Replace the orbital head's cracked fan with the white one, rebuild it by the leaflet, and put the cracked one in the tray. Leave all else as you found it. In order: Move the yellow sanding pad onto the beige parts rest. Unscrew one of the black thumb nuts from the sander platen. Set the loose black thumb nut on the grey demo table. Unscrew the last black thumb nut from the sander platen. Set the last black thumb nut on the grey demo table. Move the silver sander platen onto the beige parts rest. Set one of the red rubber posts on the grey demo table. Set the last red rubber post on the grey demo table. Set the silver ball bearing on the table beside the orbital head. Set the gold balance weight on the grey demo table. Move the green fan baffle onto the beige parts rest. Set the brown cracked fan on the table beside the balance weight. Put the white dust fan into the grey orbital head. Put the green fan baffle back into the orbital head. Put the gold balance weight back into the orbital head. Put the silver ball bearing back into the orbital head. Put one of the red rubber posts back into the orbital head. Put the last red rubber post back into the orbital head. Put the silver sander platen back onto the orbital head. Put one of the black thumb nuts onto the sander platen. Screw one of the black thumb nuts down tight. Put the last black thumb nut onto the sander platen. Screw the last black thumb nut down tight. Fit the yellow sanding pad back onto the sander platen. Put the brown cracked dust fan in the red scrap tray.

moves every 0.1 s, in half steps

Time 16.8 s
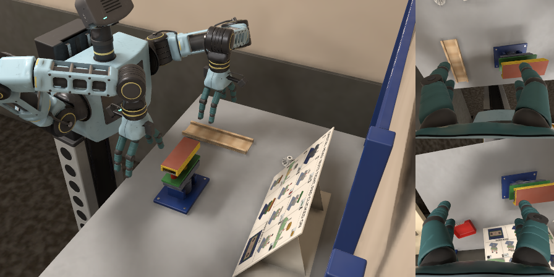C539 R458682463500600500554500584112t519434631i519566631m481566631r481434631e381620457 L509684523500600500446500416112t519566631i519434631m481434631r481566631e524659592

R497502501 L499502502
R499496502 L497496501
R499486502e502484501 L497486501e501482498
R499468502e502466501 L497468501e501466498
R497450501e502450501 L499450502e499450497
R497436503e501444503 L499436504e499440497
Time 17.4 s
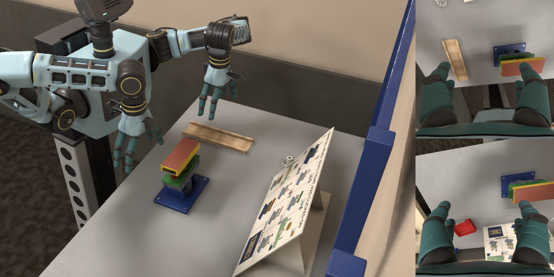C539 R458677463500600500554500584112t519434631i519566631m481566631r481434631e381616457 L509680523500600500446500416112t519566631i519434631m481434631r481566631e524654592

R497436503e501444503 L499438504e499440497
R497442503e502444501 L497442501e499442497
R499446502e502444501 L497446501e499444497
R499448502e503444499 L497448501e501444498
R499448502e502444501 L499446502e500444500
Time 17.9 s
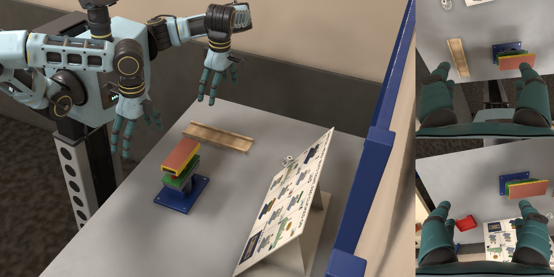C539 R458665463500600500554500584112t519434631i519566631m481566631r481434631e381605458 L509667523500600500446500416112t519566631i519434631m481434631r481566631e524643591

R497448501e502444501 L499448502e500444500
R497450501e502444501 L499450502e500446500
R497458501e503446497 L497460503e502450501
R499474502e503460497 L497474503e502466501
Le500478500
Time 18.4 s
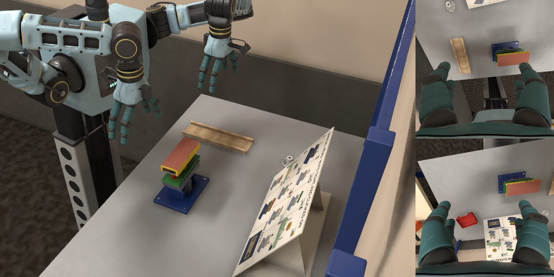C539 R458655463500600500554500584112t519434631i519566631m481566631r481434631e381594457 L509658523500600500446500416112t519566631i519434631m481434631r481566631e524633592

hold
hold
hold
hold
B498498502
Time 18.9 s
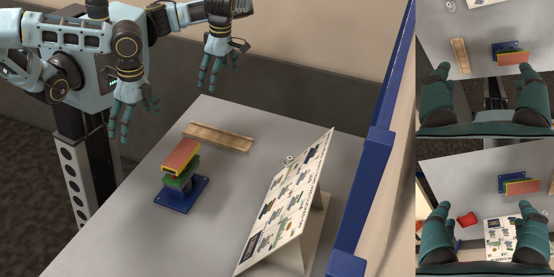C539 R458655463500600500554500584112t519434631i519566631m481566631r481434631e382593457 L509657523500600500446500416112t519566631i519434631m481434631r481566631e524632592

B490492508
B478481516
L489498501 B468471524
B461466530
B460465531
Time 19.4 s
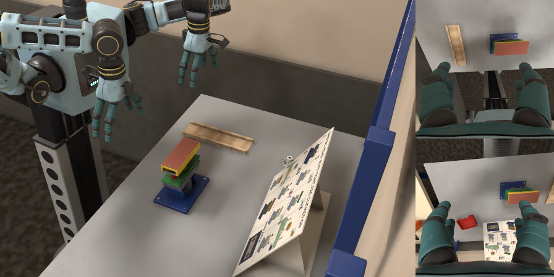C539 R445655464500600500547500588112t519434631i519566631m481566631r481434631e371593453 L491657528500600500453500412112t519566631i519434631m481434631r481566631e505631597

B464468528
B472475522
B484486513
hold
hold
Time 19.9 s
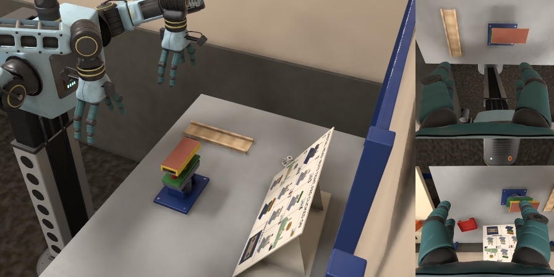C539 R437655463500600500542500591112t519434631i519566631m481566631r481434631e363593448 L480657529500600500458500409112t519566631i519434631m481434631r481566631e486632600

hold
hold
hold
R487500500
hold
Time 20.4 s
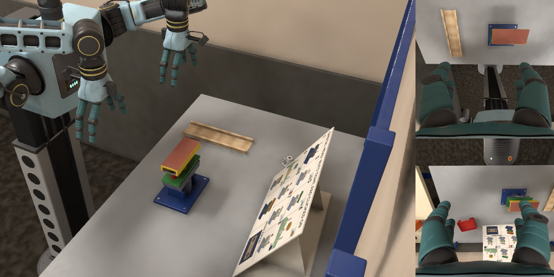C539 R437655464500600500542500591112t519434631i519566631m481566631r481434631e363593448 L480657530500600500458500409112t519566631i519434631m481434631r481566631e487631600

hold
hold
R500500500
R492496491499502497500
R488490473500506494500
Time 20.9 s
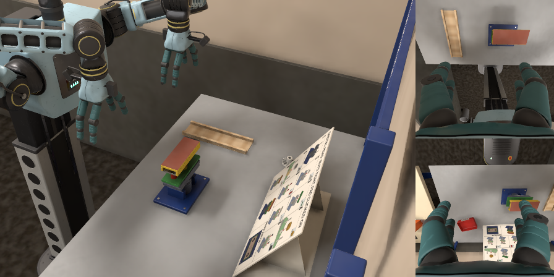C539 R437655463500600500543500590112t519434631i519566631m481566631r481434631e362593448 L481657530500600500458500409112t519566631i519434631m481434631r481566631e487632600

R480484451501512490500
R473478428503518486500e443524487
R463476408504522482500e427536484
R451478393506526481500e416550480
R441486387509526478500e410568472
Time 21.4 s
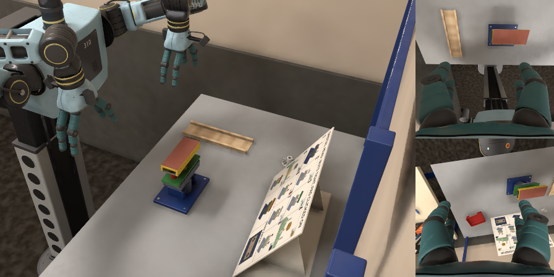C539 R432650446512599503554491584112t519434631i519566631m481566631r481434631e350600444 L481657530500600500458500409112t519566631i519434631m481434631r481566631e487632600

R434502387513524479500e412586466
R435524396518520478500e422604461
R446546410521512482500e439620454
R462566430522502484500e462632449
R486582453523492489500e493632445
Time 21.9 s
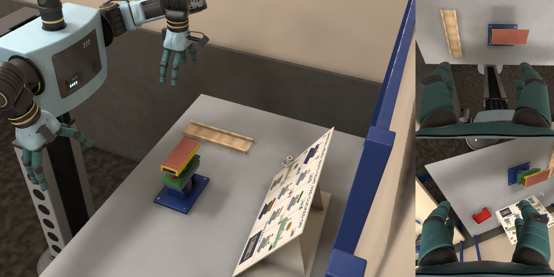C539 R421656427528595516559470575112t519434631i519566631m481566631r481434631e334622436 L480657529500600500458500409112t519566631i519434631m481434631r481566631e487631600

R513592479519480494500e521628442
R539592504513470498500e552618439
R559586526506460502500e580600438
R571574540497454508500e599580444
R577558549488450511500e611552453 Le499496497
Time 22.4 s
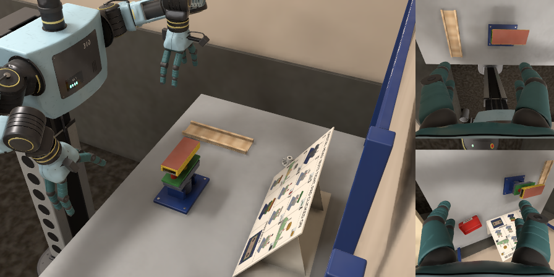C539 R430673429522593529540464584112t519434631i519566631m481566631r481434631e343644425 L481657529500600500458500409112t519566631i519434631m481434631r481566631e487632600

R576544551479450512500e614526462 Le499496497
R569530546473452512500e609502475
R559518539466458514500e602480484
R547508528464464513500e592470491
R540502520466470512500e579462497
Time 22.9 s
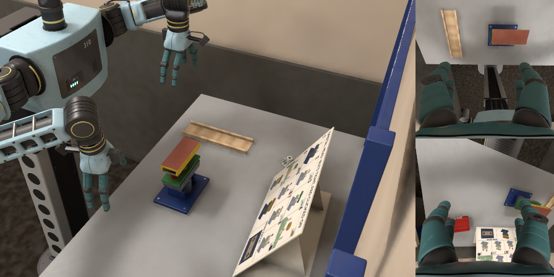C539 R443679436506599515514485598112t519434631i519566631m481566631r481434631e364645419 L481657529500600500458500409112t519566631i519434631m481434631r481566631e487631600

R530498512469476511500e559460501
R521496507474482508500e547466503
R512496502482488504500e528476503
R506496502489492503500
hold
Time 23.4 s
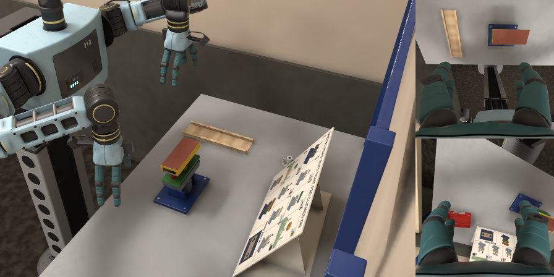C539 R446678436500600501503499600112t519434631i519566631m481566631r481434631e373640420 L481657530500600500458500409112t519566631i519434631m481434631r481566631e486631600

hold
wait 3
R496502505
hold
hold
hold
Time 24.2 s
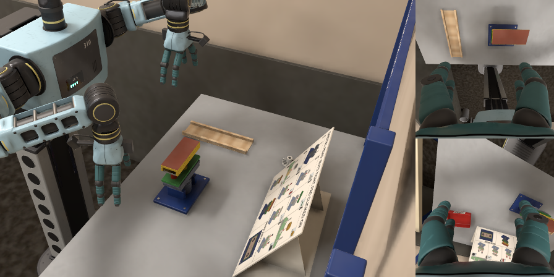C539 R446678437500600500503500600112t519434631i519566631m481566631r481434631e373639420 L481657529500600500458500409112t519566631i519434631m481434631r481566631e486631600

L497504501500498500500t500499500i500501500m500501500r500499500
L498514493500486500500t500488500i500512500m500512500r500488500e499494497
L499530483500470500500e496484494
L501554466500446500500t500489500i500511500m500511500r500489500e493474489
L501574454498424499500t500489500i500511500m500511500r500489500e496482480
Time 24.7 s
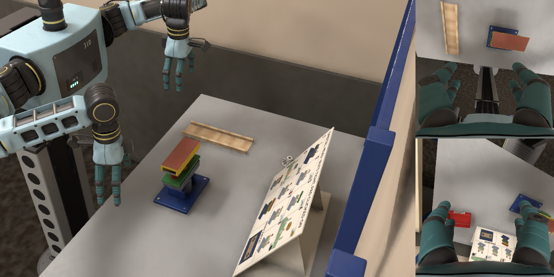C539 R446678437500600500503500600112t519434631i519566631m481566631r481434631e373639420 L481663526500600501476501403091t519554631i519446631m481446631r481554631e486629599

L500590443498408499500t500489500i500511500m500511500r500489500
L502598437498398499500t500497501i500505501m500505501r500495501
L503604435498394499500t500483499i500528498m500528498r500472498
L501606433498392499500t500497500i500503500m500503500r500497500
L501606433498392499500t500498499i500501499m500501499r500499499
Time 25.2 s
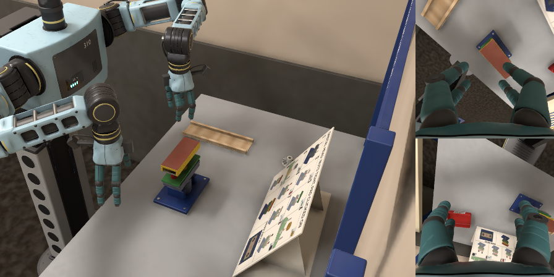C539 R446678437500600500503500600112t519434631i519566631m481566631r481434631e373639420 L482682513499600501545501411058t519539632i519464632m481464632r481536632e487631590

L501604435499394497500
L501596441499404497500
L500582449498416499500
L500562462498438499500
L499542477498458499500
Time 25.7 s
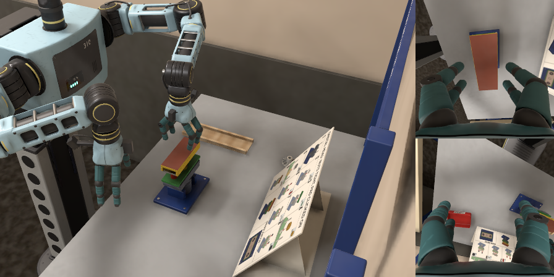C539 R446678436500600500503500600112t519434631i519566631m481566631r481434631e373639420 L482699501499600501587501451069t519543631i519457631m481457631r481543631e486638578

L500522487496476499500
hold
L497504501498496499500
hold
hold
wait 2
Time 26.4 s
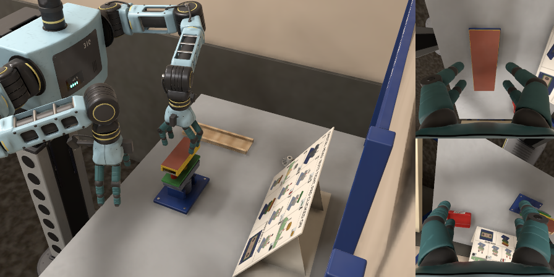C539 R446678436500600500503500600112t519434631i519566631m481566631r481434631e373639420 L482701500500600500591500458069t519543631i519457631m481457631r481543631e486639577

hold
L498502506
hold
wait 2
L499518504
L499534504
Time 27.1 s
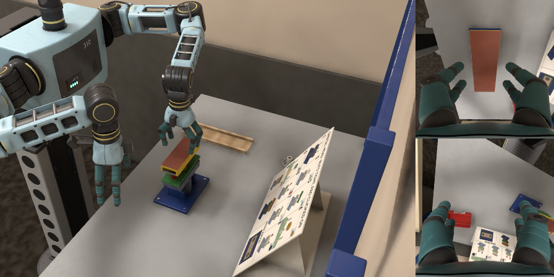C539 R446678436500600500503500600112t519434631i519566631m481566631r481434631e373639420 L482702500500600500591500458069t519543631i519457631m481457631r481543631e486639577

L499550504
L499554504
L499552504
L499546504
L499530504e499506496
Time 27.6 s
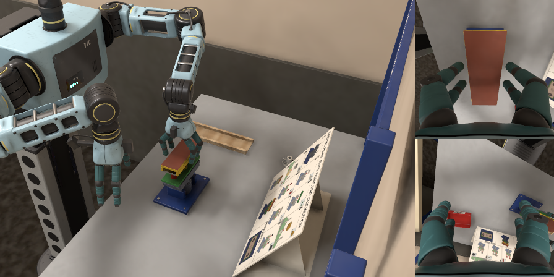C539 R446678436500600500503500600112t519434631i519566631m481566631r481434631e373639420 L482712501500600500591500458069t519543631i519457631m481457631r481543631e486644576

L499516504
hold
hold
hold
Rt500506500i500494500m500494500r500506500 Lt500494500i500506500m500506500r500494500
Rt500512500i500488500m500488500r500512500 Lt500488500i500512500m500512500r500488500
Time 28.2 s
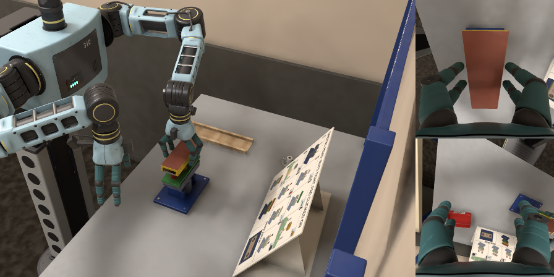C539 R446678436500600500503500600110t519437631i519563631m481563631r481437631e373639420 L482713501500600500591500458065t519540631i519459631m481459631r481541631e486644576

Rt500512500 Lt500488500i500512500r500488500
Rt500511500i500489500m500489500r500511500 Lt500493500i500507500m500507500r500493500
Rt500511500i500489500m500489500r500511500 Lt500493498i500511498m500511498r500490498
Rt500511500i500489500m500489500r500511500 Lt500483496i500527493m500527493r500474493
Rt500511500i500489500m500489500r500511500 Lt500473492i500540485m500540485r500460485
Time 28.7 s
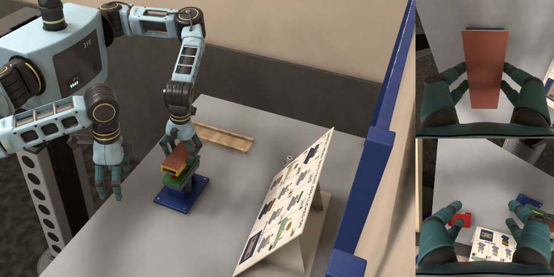C539 R446678436500600500503500600075t519455631i519546632m481546632r481454632e373639420 L482713501500600500591500458051t519533631i519466631m481466631r481534631e486644576

Rt500511500i500489500m500489500r500511500 Li500540485m500540485
Rt500511500i500489500m500489500r500511500
Rt500511500i500489500m500489500r500511500
Rt500512500i500489500m500489500r500511500
Rt500512500i500488500m500488500r500512500
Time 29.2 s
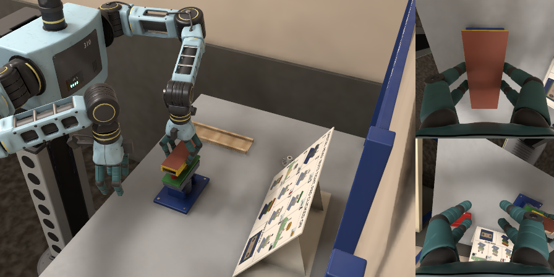C539 R446678436500600500503500600043t519472632i519531632m481531632r481469632e373639420 L482713501500600500591500458050t519533630i519467631m481467631r481533631e486644576

Ri500488500m500488500r500512500
Rt500506499i500492499m500492499r500508499
Rt500504499i500494499m500494499r500506499
Rt500505499i500494498m500494498r500506498
Rt500511497i500484495m500484495r500516495
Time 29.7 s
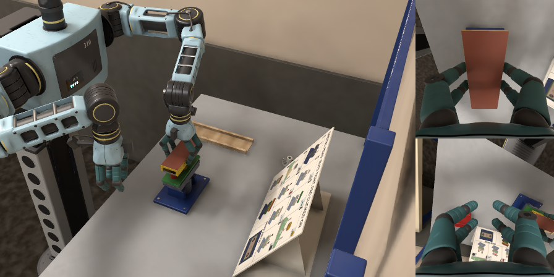C539 R446678436500600500503500600022t519482631i519520630m481520630r481480630e373639420 L482713501500600500591500458050t519533630i519467631m481467631r481533631e486644576

Rt500503499i500494498m500494498r500506498
R500502506t500509497i500484495m500484495r500516495 L497498503
R507506517t500494502i500506503m500506503r500494503 L497480503
R515514532i500507503m500507503r500493503 L499458504
R527524558 L501438511
